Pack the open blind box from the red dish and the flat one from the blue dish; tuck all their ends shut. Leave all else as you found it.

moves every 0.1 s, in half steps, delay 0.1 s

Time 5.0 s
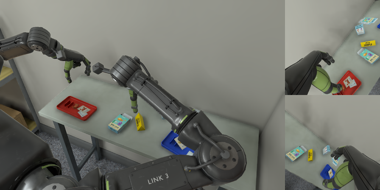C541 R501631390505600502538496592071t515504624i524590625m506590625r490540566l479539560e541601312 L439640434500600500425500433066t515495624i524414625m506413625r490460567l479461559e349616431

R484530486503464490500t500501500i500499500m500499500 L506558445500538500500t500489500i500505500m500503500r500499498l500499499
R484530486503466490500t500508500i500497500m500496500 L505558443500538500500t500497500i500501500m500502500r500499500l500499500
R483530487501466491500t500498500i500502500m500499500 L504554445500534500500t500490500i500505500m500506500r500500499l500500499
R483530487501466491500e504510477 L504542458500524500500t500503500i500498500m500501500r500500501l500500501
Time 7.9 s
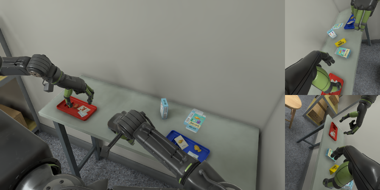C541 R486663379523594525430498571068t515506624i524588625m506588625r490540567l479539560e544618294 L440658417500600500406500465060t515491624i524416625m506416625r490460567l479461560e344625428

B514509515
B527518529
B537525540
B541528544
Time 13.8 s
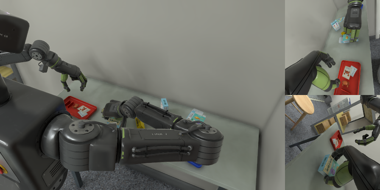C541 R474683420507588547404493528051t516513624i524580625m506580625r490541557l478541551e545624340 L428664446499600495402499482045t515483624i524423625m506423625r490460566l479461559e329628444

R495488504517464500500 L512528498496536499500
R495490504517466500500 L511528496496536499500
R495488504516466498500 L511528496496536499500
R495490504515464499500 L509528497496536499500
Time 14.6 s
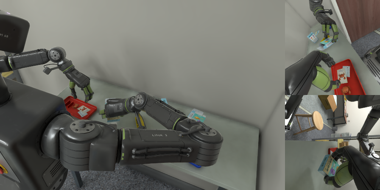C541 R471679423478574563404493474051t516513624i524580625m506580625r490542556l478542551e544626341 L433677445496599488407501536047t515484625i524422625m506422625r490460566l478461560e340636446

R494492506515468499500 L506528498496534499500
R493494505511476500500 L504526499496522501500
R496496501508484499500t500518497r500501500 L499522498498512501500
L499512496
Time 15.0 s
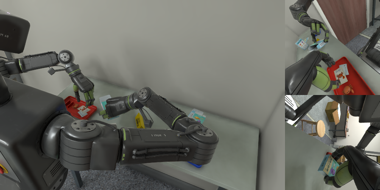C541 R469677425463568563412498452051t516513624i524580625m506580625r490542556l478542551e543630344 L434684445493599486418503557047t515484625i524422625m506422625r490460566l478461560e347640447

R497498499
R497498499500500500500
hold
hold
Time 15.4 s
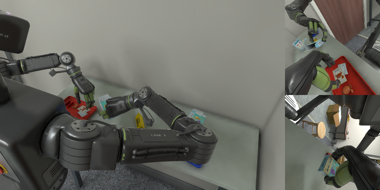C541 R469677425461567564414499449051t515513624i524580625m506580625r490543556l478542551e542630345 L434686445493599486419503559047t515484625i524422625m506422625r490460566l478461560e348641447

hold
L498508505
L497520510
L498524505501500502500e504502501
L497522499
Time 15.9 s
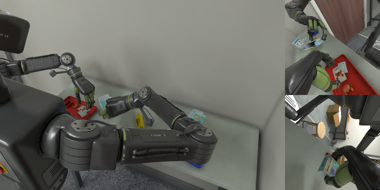C541 R469677425461567564414499449051t515513624i524580625m506580625r490543556l478542551e542631345 L434689446493599486419503558047t515484625i524422625m506422625r490460566l478461560e349642447

L497514497
R499498498 L497510497
L499504496
hold
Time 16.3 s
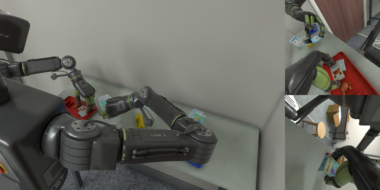C541 R469677425461567564414499449051t515513624i524580625m506580625r490543556l478542551e542631345 L434692446492599486419502558047t515484625i524422625m506422625r490460566l478461560e348642447

hold
L497500499t500494500i500505500m500504501
hold
Lt500494499m500504500
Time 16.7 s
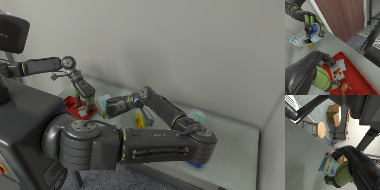C541 R469677425461567564414499449051t515513624i524580625m506580625r490543556l478542551e542631345 L434692446493599486419502558044t515482625i524424625m506423625r490460566l478461560e348642447

Lt500501500i500505500m500506500
Li500499500
Li500499500m500506500
Lm500506500
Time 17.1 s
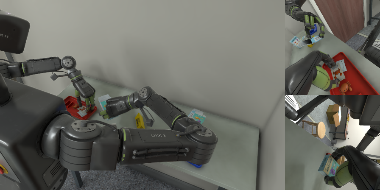C541 R469677425461567564414499449051t515513624i524580625m506580625r490543556l478542551e542631345 L434692445493599486419502559040t515481625i524427625m506426626r490460566l478461560e348642447

Lm500506499
Lm500507499
Lm500507499
hold
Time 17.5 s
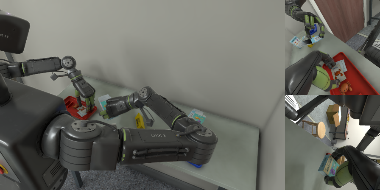C541 R469677425461567564414499449051t515513624i524580625m506580625r490543556l478542551e542631345 L434692445493599486419502559040t515483625i524426625m506428626r490460566l478461560e348642447

Lm500507499
hold
Lm500507499
hold
Lm500507499
Lm499507499
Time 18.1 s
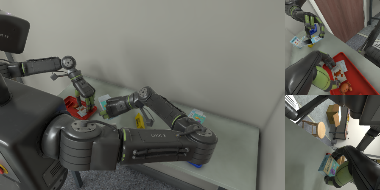C541 R469677425461567564414499449051t515513624i524580625m506580625r490543556l478542551e542631345 L434691445493599486419503559041t515484625i524426625m507431626r490460566l478461560e348642447

Lm499508499
hold
Lm500508498
Rt502518498m499491499 Lm500509498
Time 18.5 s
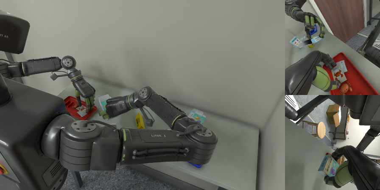C541 R469677425461567564414499449051t515513624i524580625m506580625r490543556l478542551e542631345 L434691445493599486419503559041t515485625i524426625m506431627r490460566l478461560e348642447

hold
hold
Lm499509498
hold
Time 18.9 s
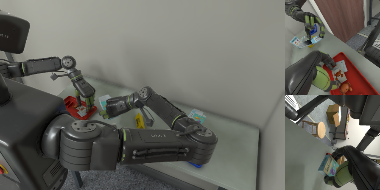C541 R469677425461567564414499449051t516513624i524580625m506579626r490543556l478542551e542631345 L434691445493599486419503559041t515485625i524426625m507433627r490460566l478461560e348642447

hold
Lm500507499
L497502499m500504500
Lm500504501
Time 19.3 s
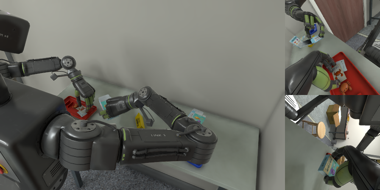C541 R469677425461567564414499449051t516513624i524580625m506579626r490543556l478542551e542631345 L434692446493599486419502558034t515483625i524426625m506443625r490460566l478461560e348642447

Lm500504501
Rt500519497m500492498 Lm500504501
Lt500495499i500501500m500499500
Lt500492499i500502500m500499500r500500498l501500499
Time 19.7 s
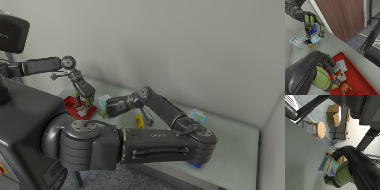C541 R469677425461567564414499449051t515513624i524580625m506579626r490543556l478542551e542631345 L434692446492599486419502558031t515483625i524426625m506448625r490460566l478461560e348642447

Lr500500497l501500497
hold
Lr500500497
Ll500499498
hold
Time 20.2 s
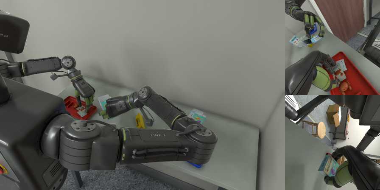C541 R469677425461567564414499449051t515513624i524580625m506580626r490543556l478542551e542631345 L434692446492599486419502558029t515481625i524427625m506447624r490460563l479461557e348642447

Lr500499498
hold
hold
L499498498
L499496498
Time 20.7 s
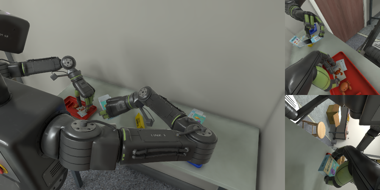C541 R469677425461567564414499449051t515513624i524580625m506580626r490543556l478542551e542631345 L434692446492599486419502558028t515480624i524428625m506447624r490459561l479460555e348642447

L499492498
L499488498
L499482498t500496500i500504500m500502500
L499478498t500497500
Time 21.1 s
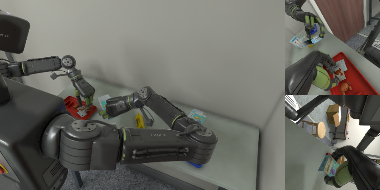C541 R469677425461567564414499449051t515513624i524580625m506580626r490543556l478542551e542631345 L434691446492599486419502558024t515476624i524428625m506447625r491459561l479460555e348642447

L499474498t500496500i500504500m500502500r500501505l500501504
L499474498t500495500i500505500
L499482498i500505500l500501504
Lt500496500i500505500
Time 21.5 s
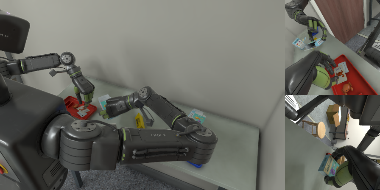C541 R469677425461567564414499449051t515513624i524580625m506580626r490543556l478542551e542631345 L434686445492599486419502558016t515472624i524432625m506449625r491460564l479461558e348640448

Lt500496500i500506500
Lt500496500i500506500
Lt500496500i500506499
Lt500496500i500506499
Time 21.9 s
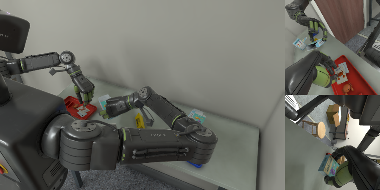C541 R469677425461567564414499449051t515513624i524580625m506580626r490543556l478542551e542631345 L434685445492599486419502558008t515467624i524439626m506449625r491460566l479461560e348640448

Lt500496500i500505500
Lt500503500i500498500m500493500
L499498496500494500500t500513500i500485500m500480500
L499498496502488499500i500485500
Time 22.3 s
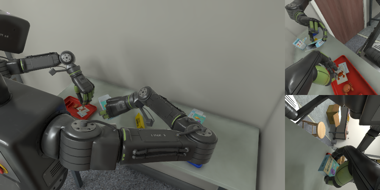C541 R469677425461567564414499449051t515513624i524580625m506580626r490543556l478542551e542631345 L434685445492599486419502558002t515463624i524445625m506448625r491460566l479461560e348640448

L497498497503480501500
L497498497503470501500
L499498496504464501500
L499498496505464502500
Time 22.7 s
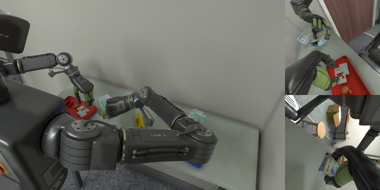C541 R469677425461567564414499449051t515513624i524580625m506580626r490543556l478542551e542631345 L434685445493599486411500545031t515476624i524430625m506429625r491460566l479461560e344640447

L497498497505466502500
L497498497504466501500
L497498497503464501500
L499498496503464503500
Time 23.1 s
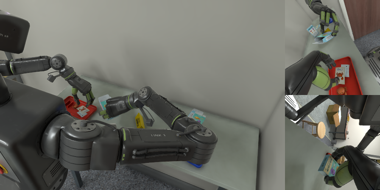C541 R469677425461567564414499449051t515513624i524580625m506580626r490543556l478542551e542631345 L434685445495599488402498520032t515476624i524430625m506429625r491460566l479461560e338639445

L499498496505466502500
L499498496505466502500
L499498496503464503500e493496498
L499498496503464503500
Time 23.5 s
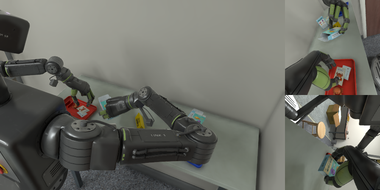C541 R469677425461567564414499449051t515513624i524580625m506580626r490543556l478542551e542631345 L434685444496599490400495493032t515476624i524430625m506429625r491460566l479461560e335639444

L499498496505464502500
L498500494505466502500
L499498496504466501500
L499498496503464501500
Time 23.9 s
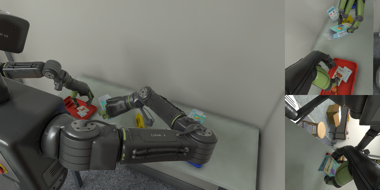C541 R469677425461567564414499449051t515513624i524580625m506580626r490543556l478542551e542630345 L433685444496600492406494466032t515476624i524430625m506429625r491460566l479461560e335639443

L499498496503464503500
L501498496505466502500
L499498496505466502500
L499498496505466502500
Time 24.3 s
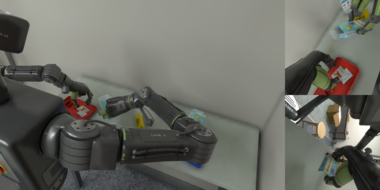C541 R469677425461567564414499449051t515513624i524580625m506580626r490543556l478542551e542630345 L433685444497600494419494442032t515476624i524430625m506429625r491460566l479461560e338643443

L499498498503472501500
L499498496503482501500
hold
L499498498500498500500
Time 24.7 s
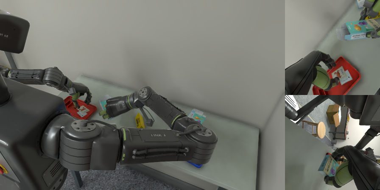C541 R469677425461567564414499449051t515513624i524580625m506580626r490543556l478542551e542630345 L433685444497600496432495427032t515476624i524430625m506429625r491460566l479461560e343646443

hold
hold
L499512498e500500500
L500526500e501506497
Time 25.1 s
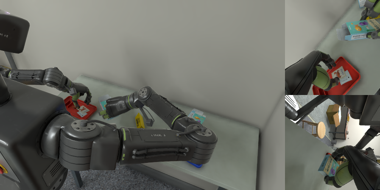C541 R469677425461567564414499449051t515513624i524580625m506580626r490543556l478542551e542630345 L433685443497600496433495426032t515476624i524430625m506429625r491460566l479461560e343646443

L500526500e501508496
L499520498500500500500
L499514498
L497510499
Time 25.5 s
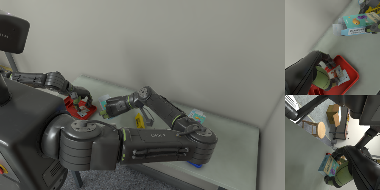C541 R469677425461567564414499449051t515513624i524580625m506580626r490543556l478542551e542631345 L434691443496600496433494426032t515476624i524430625m506429625r491460566l479461560e343647443

hold
L497502499m500500501
hold
hold
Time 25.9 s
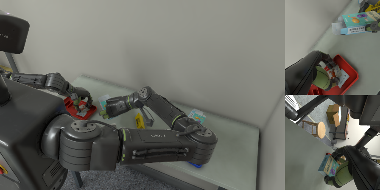C541 R469677425461567564414499449051t515513624i524580625m506580626r490543556l478542551e542631345 L434691444497600496433495426032t515477624i524430625m506430625r491460566l479461560e343648442

hold
hold
Lm501500500
hold
Lt500496500i500505500m500505500
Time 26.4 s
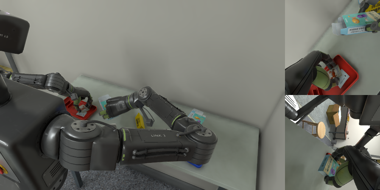C541 R469677425461567564414499449051t515513624i524580625m506580626r490543556l478542551e542631345 L434691444497600497433495426032t515477624i524430625m506430625r491460566l479461560e343648442

hold
Lt500496500i500505500m500505500
Lt499496500i500505500m500505500
Lt500501500i500505500m500500499
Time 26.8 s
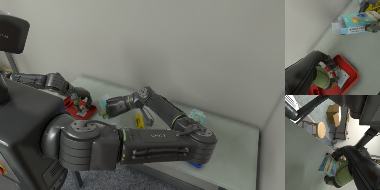C541 R469677425461567564414499449051t515513624i524580625m506580626r490543556l478542551e542631345 L434692444497600496433495426025t515474624i524434625m506433626r491460566l479461560e343648442

Li500505500m500500499
Lt500495499i499502499m500504499l500500499
Lt500493499r499500498l500499498
Lr500500497l501500497
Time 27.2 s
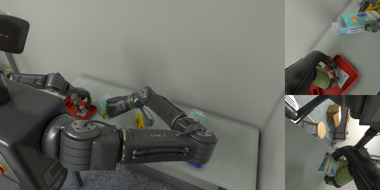C541 R469677425461567564414499449051t515513624i524580625m506580626r490543556l478542551e542631345 L433692444496600496433495426024t515475624i524438626m507435625r491460566l479461560e343648442

Lt501494499l501500497
Lr500499497l500500498
hold
hold
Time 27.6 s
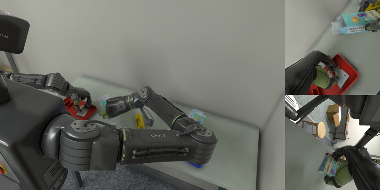C541 R469677425461567564414499449051t515513624i524580625m506580626r490543556l478542551e542631345 L433692444496600496433494426021t514473624i523436625m507438625r490459562l479461556e343648442

hold
L499496498l501499499
L499494498
L500490500
L500488500
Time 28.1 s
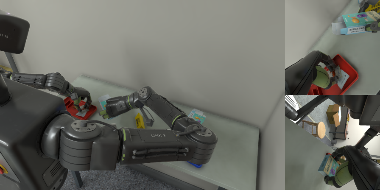C541 R469677425461567564414499449051t515513624i524580625m506580626r490543556l478542551e542631345 L433691444496600496433494426020t515472624i523436625m507438625r490459561l479460555e343648442

L499484498
L497478497
L497474499
L499474498
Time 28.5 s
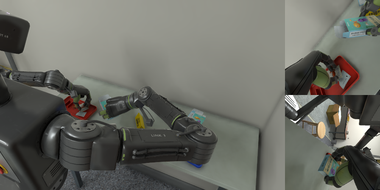C541 R469677425461567564414499449051t515513624i524580625m506580626r490543556l478542551e542631345 L433688444496600496433495426020t515472624i523436625m507438625r490459561l479460555e343647443

L499484498
hold
hold
L502480499
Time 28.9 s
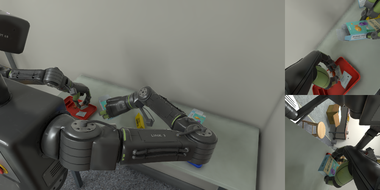C541 R469677425461567564414499449051t515513624i524580625m506580626r490543556l478542551e542631345 L433685443496600496433495426020t515472624i523436625m507438625r490459561l479460555e343646444

L506460498503500503500
L519442495512504509500
L533430492519510512500
L545430490525512516500e594460532
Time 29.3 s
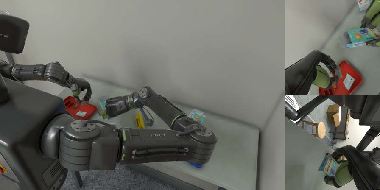C541 R469677425461567564414499449051t515513624i524580625m506580626r490543556l478542551e542631345 L436676443492600502432496427020t515472624i523436625m507438625r490459561l479460555e349643447

L554436489525512516500e605456526
L561444486525512516500e607450519
L567452484525512516500e608434512
L571466485524512515500e605418502
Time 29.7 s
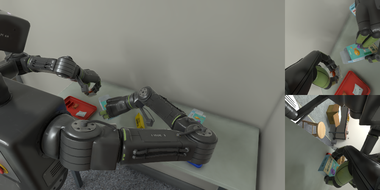C541 R469677425461567564414499449051t515513624i524580625m506580626r490543556l478542551e542631345 L449663442481596522425501434020t515472624i523436625m507438625r490459561l479460555e371634452

L571484485522510513500e592420496
L548502487515506507500e563446492
L522516490e528482494
L505512496e508502497
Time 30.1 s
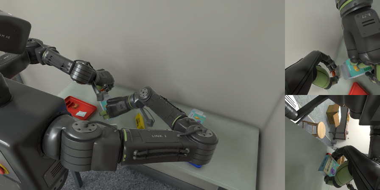C541 R469677425461567564414499449051t515513624i524580625m506580626r490543556l478542551e542631345 L461661439475590537421503439020t515472624i523436625m507438625r490459561l479460555e390618452

hold
hold
hold
L499512498
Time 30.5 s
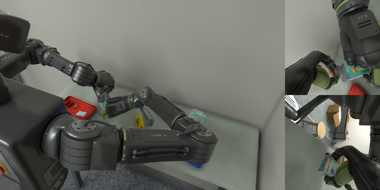C541 R469677425461567564414499449051t515513624i524580625m506580626r490543556l478542551e542631345 L462662439475590536421503438020t515472624i523436625m507438625r490459561l479460555e391618451

L499526498498502501500
L499526498
L501518496
L502510493
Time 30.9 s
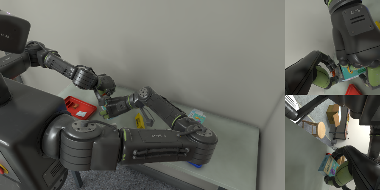C541 R469677425461567564414499449051t515513624i524580625m506580626r490543556l478542551e542631345 L462667439475590536421502439020t515472624i523436625m507438625r490459561l479460555e391621451

L501504491
L501502491
L502502493i500504499
Rt497518497m501492498 L501500496t501498500i500501500m500498500r500500501l500500501
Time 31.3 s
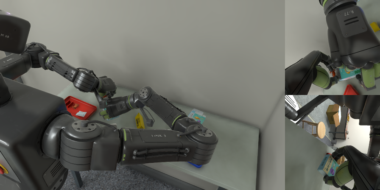C541 R469677425461567564414499449051t518513624i523580625m506579625r490543556l478542551e542631345 L463668437475590536421503439020t514472624i523436625m507438625r490459561l479460555e392622451

Lt501502500i501497500m500494500r500500502l500500502
Lt501504500i501494500m500492501r500499503
Rt495518497 Lt501505500i501493500m500493501r500500502l500500502
Lt501505500i501493500r500500502l500500502
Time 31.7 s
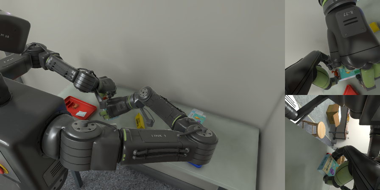C541 R469677425461567563414499449051t518513624i524580625m507579625r490543556l478542551e542631344 L463668437475590536421502439026t514474624i523434625m507432625r490458563l479460557e393622451

Li501494500
Lt501502500r500501501l500501501
Lt503501500i500500501r500501501
Rt503518498 Li500502501r500501501
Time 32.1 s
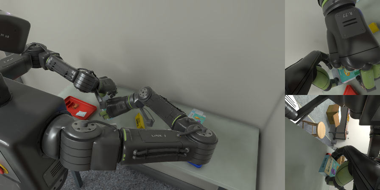C541 R469677425461567563414499449051t511514624i524579625m507581625r490543556l478542551e542631345 L463668437475590536421502439034t513477624i524427625m507430626r490459565l478460559e393622451

Lt502500500i499500500l501500501
Lt501496500i499501499m500502499r500500499l501500499
Rt504518498 Lt501496500r500500497l500500498
Ll500500497
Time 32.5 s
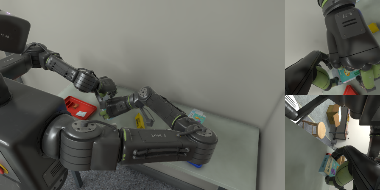C541 R469677425461567564414499449051t512514624i524579625m507580625r490543556l478542551e542631345 L463668437475590536421502439030t515474624i523428625m507431625r490460565l479461559e393622451

Lr500500497
Lr500499498l500499498
Rt503518497m499490498 Lt500501500m500499500
Lt500502500r500499500
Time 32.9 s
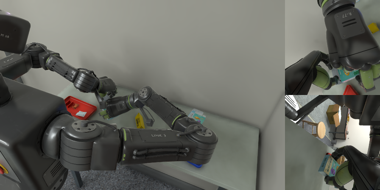C541 R469677425461567564414499449051t514514624i524579625m507580625r490543556l478542551e542631345 L463668437475590536421502439027t515472624i523429625m507432625r490459562l478460556e393622450

Ll501500501
Lr500500501
Lr500500502l500501502
hold
